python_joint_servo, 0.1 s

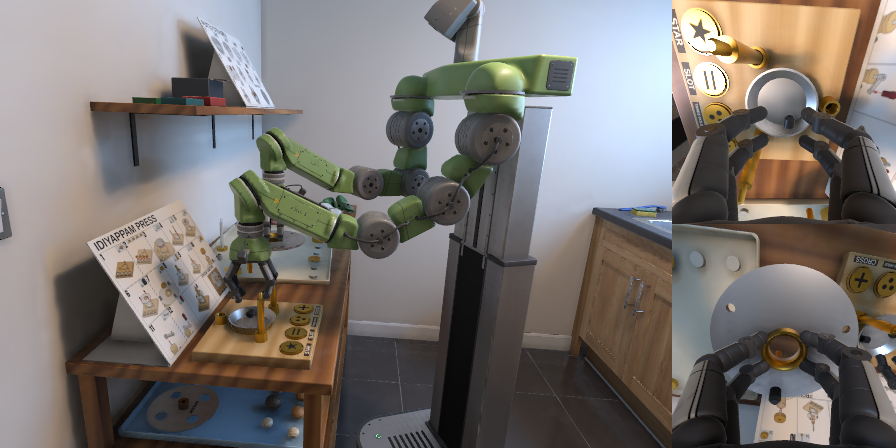R joints -10 -6 86 38 105 165 34, 519 -123 1033, 0 0 -100, 17 99 0, 34, tips 19 -25 146, 18 25 146, -18 25 146, -18 -25 146. L joints -12 31 17 67 65 -154 -122, 601 90 949, 0 0 -100, 95 -32 0, 37, tips 18 26 147, 18 -26 146, -18 -26 146, -18 26 147. Torso joints 748. Base. Camera 672 1018 1378, -27 -93 -26, -96 27 4
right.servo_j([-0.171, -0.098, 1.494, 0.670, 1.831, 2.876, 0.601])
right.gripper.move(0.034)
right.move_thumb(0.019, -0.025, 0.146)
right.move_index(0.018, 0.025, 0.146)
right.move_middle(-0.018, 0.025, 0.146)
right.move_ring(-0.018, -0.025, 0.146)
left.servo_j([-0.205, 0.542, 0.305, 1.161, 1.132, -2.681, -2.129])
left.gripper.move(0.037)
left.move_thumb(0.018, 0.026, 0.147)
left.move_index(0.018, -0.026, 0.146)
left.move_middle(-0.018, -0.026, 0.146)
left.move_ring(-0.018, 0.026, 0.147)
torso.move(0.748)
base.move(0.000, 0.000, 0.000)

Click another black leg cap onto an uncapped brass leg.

right.servo_j([-0.173, -0.102, 1.503, 0.669, 1.828, 2.877, 0.600])
right.gripper.move(0.019)
right.move_thumb(0.017, 0.007, 0.131)
right.move_index(0.024, -0.019, 0.123)
right.move_middle(-0.012, -0.019, 0.122)
right.move_ring(-0.012, 0.018, 0.122)
left.servo_j([-0.207, 0.557, 0.266, 1.178, 1.100, -2.645, -2.227])
left.move_index(0.018, -0.027, 0.147)
left.move_middle(-0.018, -0.027, 0.147)
left.move_ring(-0.018, 0.027, 0.147)
base.move(0.000, 0.000, -0.001)
